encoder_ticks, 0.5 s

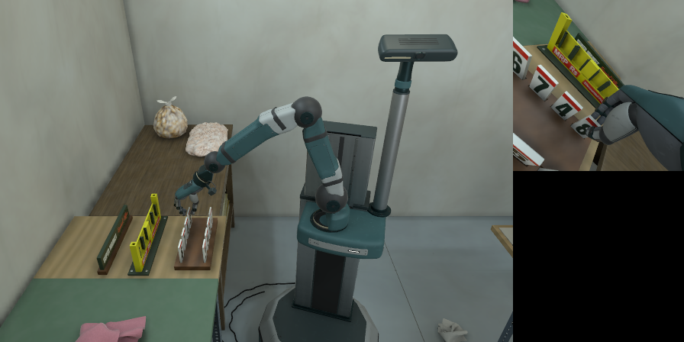R joints 75 12 116 15 -6, 204 -503 929, -6 -2 -100, 33 -94 0, 15, tips 16 32 125, 21 63 126, 4 62 126. Torso joints 519. Base. Camera 1218 105 1803, -81 -27 -52, -31 95 -1
2904,2185,3366,2219,1982,15,16,32,125,21,63,126,4,62,126,519,0,0,2048

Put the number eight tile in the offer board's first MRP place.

2904,2186,3366,2219,1982,0,15,41,124,21,53,125,4,52,124,519,0,0,2048
